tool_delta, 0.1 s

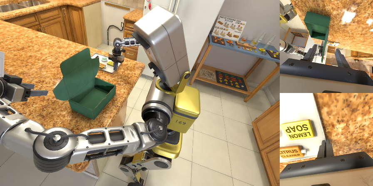R -111 658 931, -6 99 -13, 95 1 -33, 2. L -354 425 401, 31 64 70, -92 0 40, 60. Base. Camera 677, 9 69 71, 99 -13 0

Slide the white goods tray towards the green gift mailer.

R499528501499500500498 L500500500 B500500500
